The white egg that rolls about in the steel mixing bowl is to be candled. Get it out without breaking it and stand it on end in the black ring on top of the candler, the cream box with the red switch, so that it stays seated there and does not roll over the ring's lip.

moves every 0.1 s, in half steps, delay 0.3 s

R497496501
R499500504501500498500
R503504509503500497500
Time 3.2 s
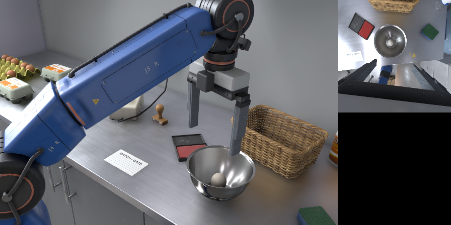C528 R528600407500600500558500419128

R508512521504500493500
R515524534507500490460
R518536543511500485460
R524548549512500481460
R523552549514500481500
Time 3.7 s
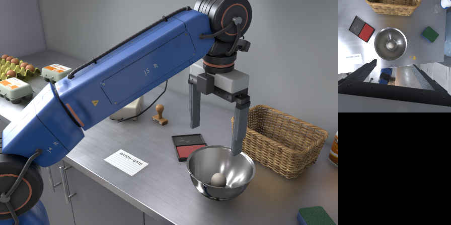C528 R530603411504600503558500419128

R521552542514500481500
R513546531512500483463
R509542524510500486500
R507536517510500488500
R505528512507500490500
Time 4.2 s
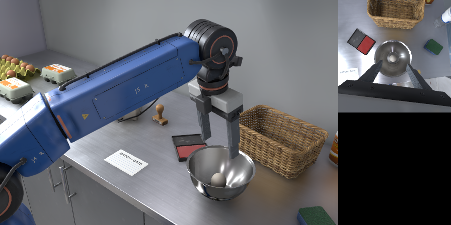C528 R536617422519597513558500418073

R501518509504500493500
R501508504
R499504502501500498500
hold
hold
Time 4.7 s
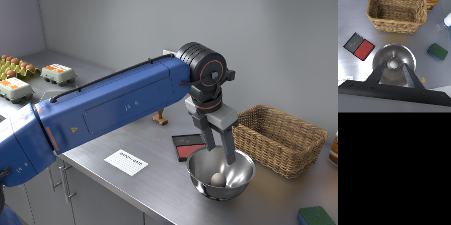C528 R538626426527594519558500418064

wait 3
R496494499
R496492499
R496494501
hold
hold
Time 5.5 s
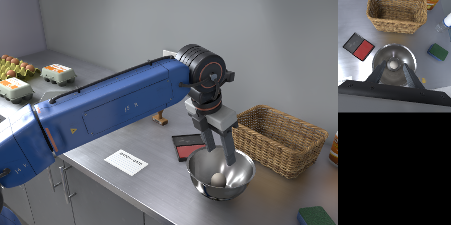C528 R538626426528594519558500418064

R498504499
R498514499
R499528502
R499544502
R501556503
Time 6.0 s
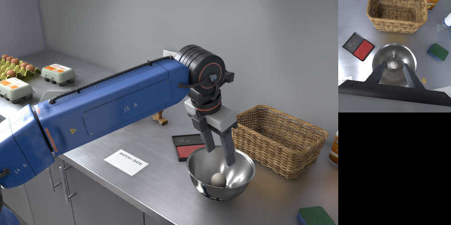C528 R538627426528594519558500418064

R501558503
R501554503
R499546502501500498489
R497536501
R497526501
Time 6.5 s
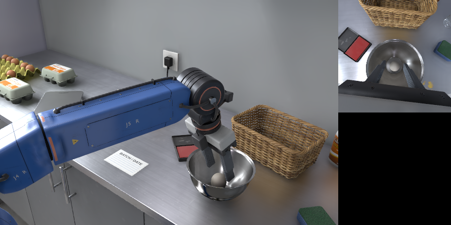C528 R539642427528594519558500418064

R500516500
R500508500
R498502499
hold
hold
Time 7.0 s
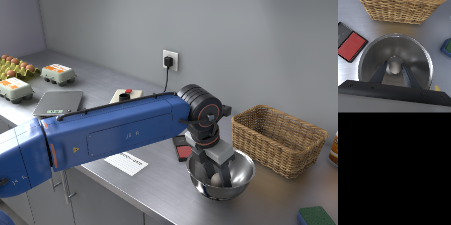C528 R539650427528594519558499418053

hold
hold
R498496499500500500496
R501496498
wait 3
R498496499500500500496
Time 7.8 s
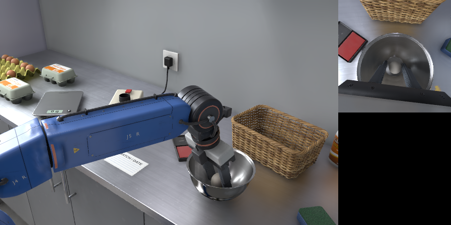C528 R540651427528594519558500418053

hold
R498496499500500500496
hold
R496496501500500500497
hold
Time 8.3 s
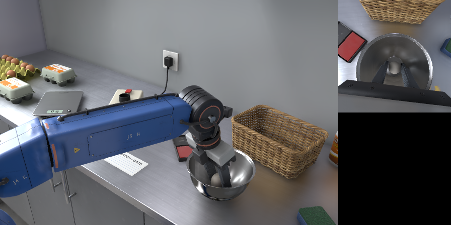C528 R540651427528594520558500418045

R498496499
hold
hold
hold
R497488501
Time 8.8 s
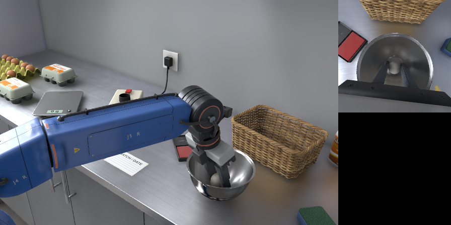C528 R540651427528594519558500418042

R497476501
R496458499
R496440499
R494420505
R492406512
R480402525
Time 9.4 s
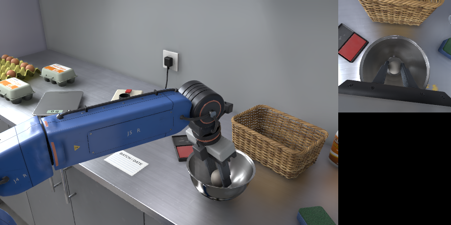C528 R540646427528594519558500418042

R469406541
R456424560
R448444574
R439462582
R437478587
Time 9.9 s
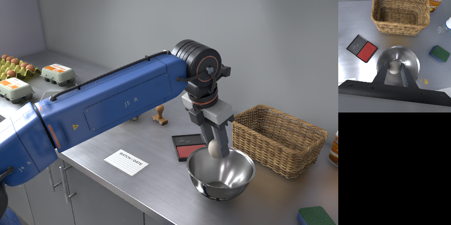C528 R536623432528594519558499418042

R437490589
R434496591
R434496591
R434498591
R434498591
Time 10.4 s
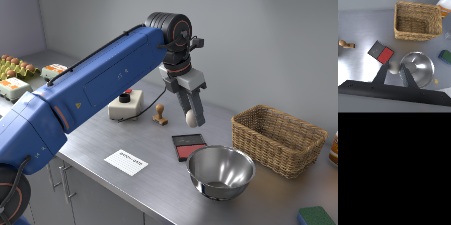C528 R521614455529594519557499418042

R435498589
R437498589
R436496591
R434498591
R435498589
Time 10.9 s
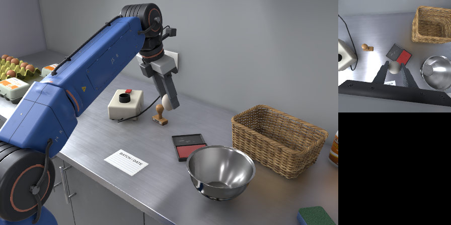C528 R503613479528594519558499418042

R437498589
R437498589
R437498587
R438500586
R442504580
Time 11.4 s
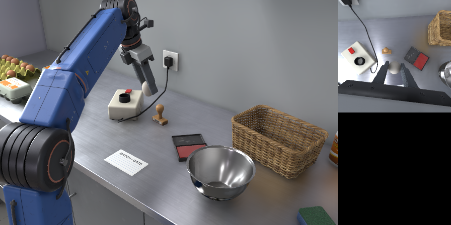C528 R486613504528594519558499418042

R447508571
R454510561
R464514550
R472516537
R480516525
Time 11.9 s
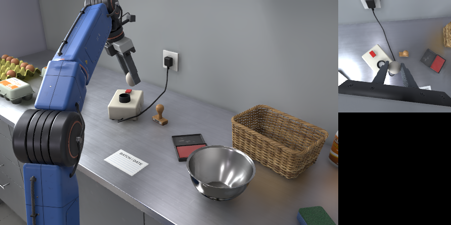C528 R470615527528594519558499418042

R487512515
R494506506
R496500501
hold
R499496497
